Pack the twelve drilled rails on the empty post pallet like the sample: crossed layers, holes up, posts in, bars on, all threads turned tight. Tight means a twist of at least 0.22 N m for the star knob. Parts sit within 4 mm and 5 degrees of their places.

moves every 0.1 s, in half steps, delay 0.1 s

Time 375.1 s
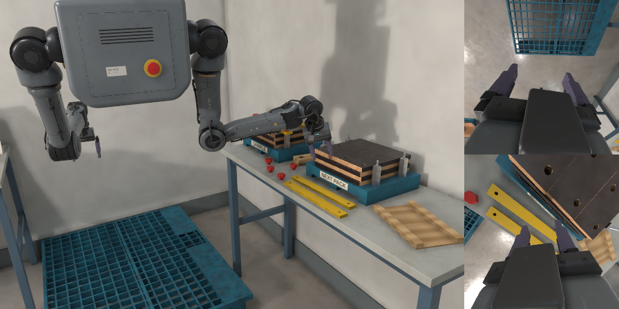C519 R579627579526594521596476487052e476594567 L333633629500600500595500530094e354590542

R492550430485466501500
R493552432487466500500
R495552433485468499500
R495554433484468499500
R496554431484468497500
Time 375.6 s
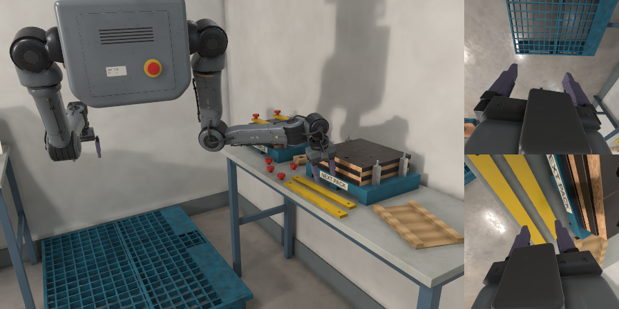C519 R577642560520597515595477522052e478594564 L333633629500600500595500530094e354590542

R497548440487470496500
R496540450488474498500
R498528463492484499500
R499516478496490499500
R501508492
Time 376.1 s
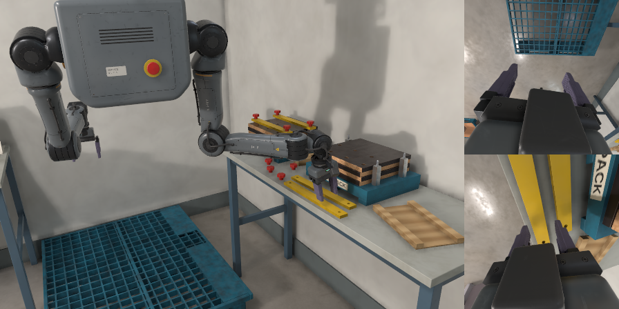C519 R577651548520597510587478543052e478596557 L333633629500600500595500530094e354590542

hold
R500500500
hold
hold
R499502502497500503500
R498508506496500507500
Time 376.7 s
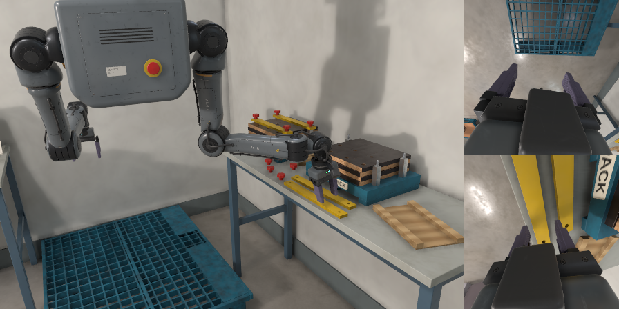C519 R577652548519598509587479544052e478596556 L333633629500600500595500530094e354590542

R497514508494500513500
R497518509492500518500
R497522509492500518500
R497524508490500516500
R499524504494500513500
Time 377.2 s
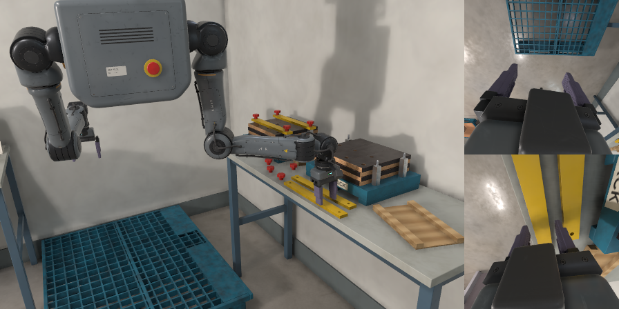C519 R576657550505600502589495545052e484596548 L333633629500600500595500530094e354590542

R500520500497500508500
R500514500499500504500
R500510500
R500506500
hold
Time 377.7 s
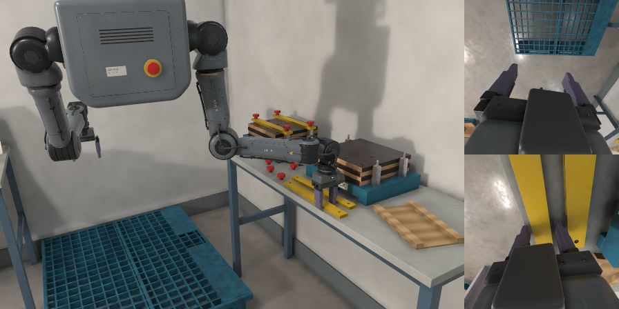C519 R576661550500600500589500545052e487596547 L333633629500600500595500530094e354590542

hold
R499500502499500502474
hold
R500500500
hold
hold
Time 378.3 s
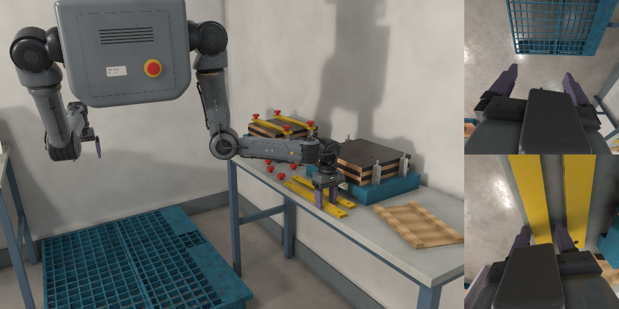C519 R576661550500600500589500545050e487596547 L333633629500600500595500530094e354590542

hold
hold
hold
R500496500501500498490
R500488500502500494500
R503470503504500489500
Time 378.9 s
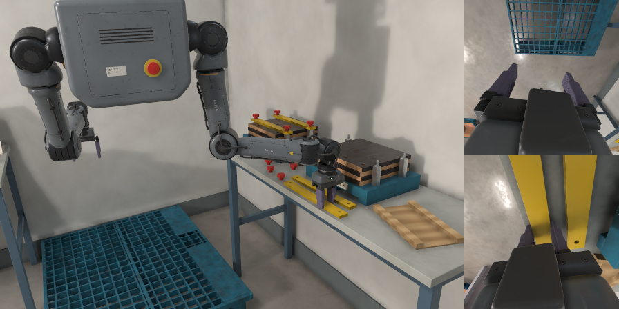C519 R576661550501600500589499545035e486596547 L333633629500600500595500530094e354590542

R508450507507500485500
R513430511508500484500
R520414517508502484500
R525404521506502483500
R528400522506500483500
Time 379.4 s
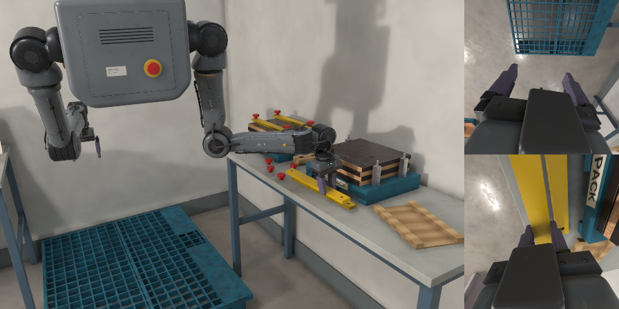C519 R579643553516599506588483544035e482595557 L333633629500600500595500530094e354590542

R533406526506500487500
R542420531504500493500
R555440537502500501500
R568464542497498509500
R576482549494498517500
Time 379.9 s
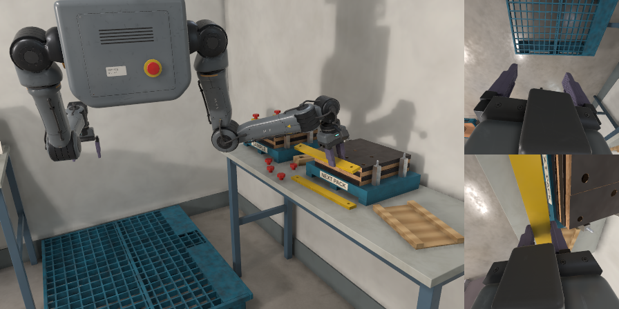C519 R591621562522597509587476543035e496593562 L333633629500600500595500530094e354590542

R582494551493500521500
R580498550491500520500
R571500545492500518500
R556500536495500515500
R535500522497500509500
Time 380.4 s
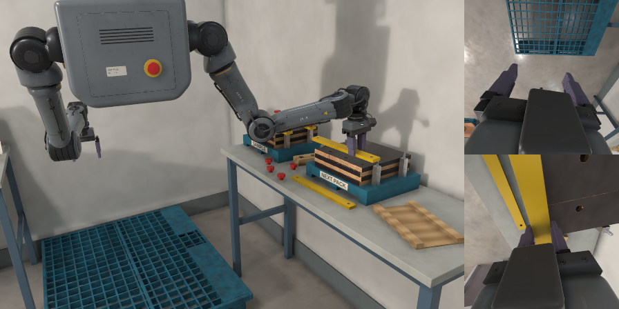C519 R612620575503600501589497545035e525582560 L333633629500600500595500530094e354590542

R517500512499500504500
hold
hold
hold
hold
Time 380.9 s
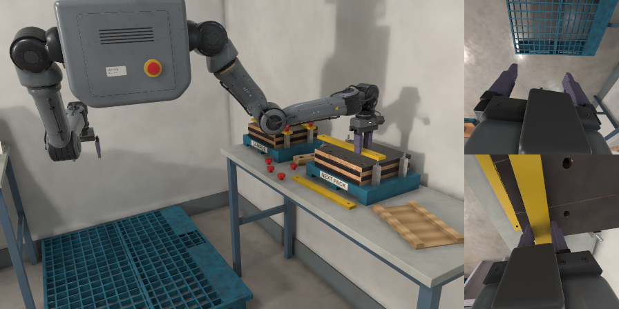C519 R615620577501600499589500545035e528580560 L333633629500600500595500530094e354590542

R502504501
R502508501
R500512500
R500516500
R500514500502500501500
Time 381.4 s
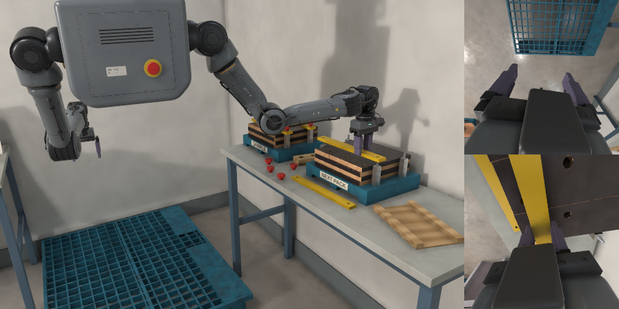C519 R615623577500600499589500545035e528580560 L333633629500600500595500530094e354590542

R500508500
R500504500
hold
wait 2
R500502500
R500506500
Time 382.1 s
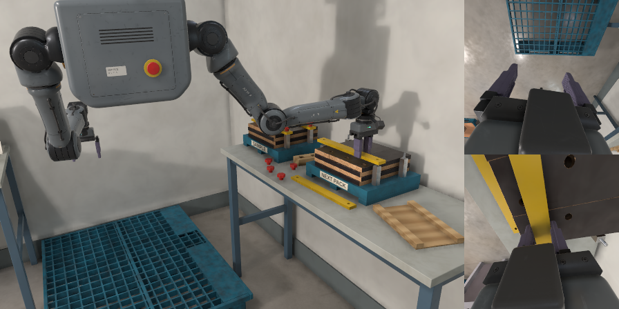C519 R615624577500600500589500545035e528580560 L333633629500600500595500530094e354590542

R500512500499500502500
R500514500
R502512501
R500510500500500500513
hold
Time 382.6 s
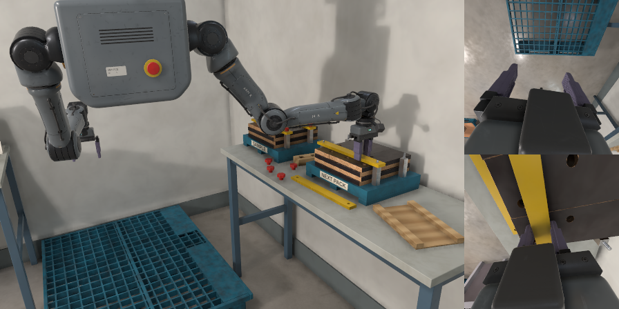C519 R615628577500600500589501545035e528580559 L333633629500600500595500530094e354590542

hold
hold
hold
hold
hold
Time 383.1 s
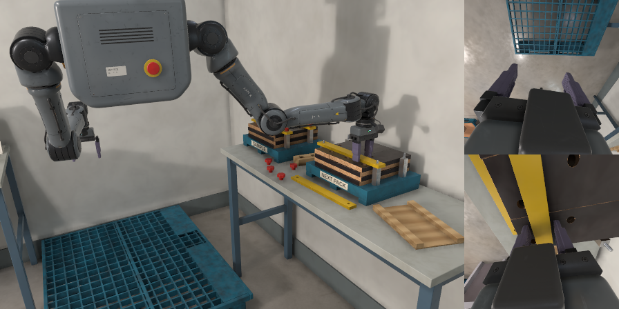C519 R615628577500600500589501545048e528580559 L333633629500600500595500530094e354590542

R500492500501500496500
R497482501504500493500
R490474505505500491500
R477468511504498489500
R452472522504498487500
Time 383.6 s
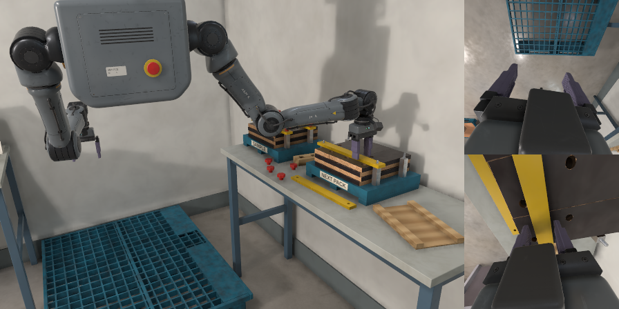C519 R614623578505600502589494545048e522583560 L333633629500600500595500530094e354590542

R432480532504500487500
R413492538503500491500
R405498544503498492500
R402500545504496495500e407528494
R402500545504496495500e411522487
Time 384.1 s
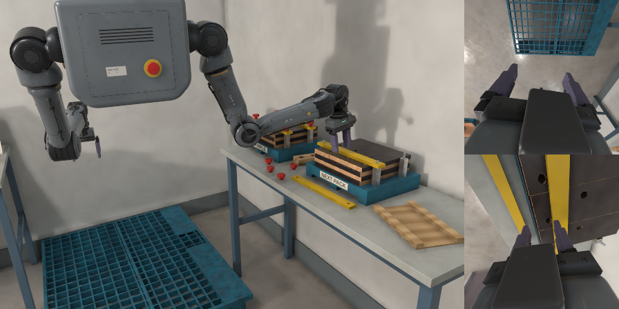C519 R592620588516599506587483546048e498593562 L333633629500600500595500530094e354590542

R411500540504498495500
R425500534503498497500
R447500525503498497500
R468500514503498499500
R485500508
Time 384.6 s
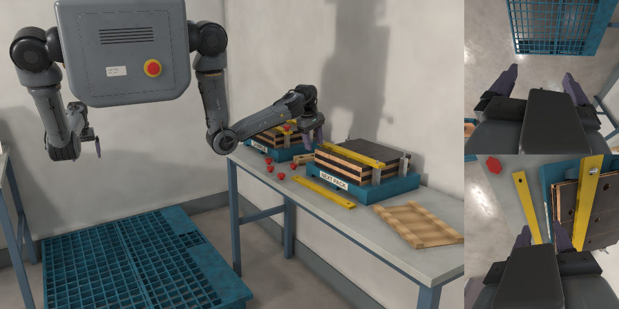C519 R572619596520597510585478547048e483595558 L333633629500600500595500530094e354590542

R497500503
hold
hold
B499500500
B492499500
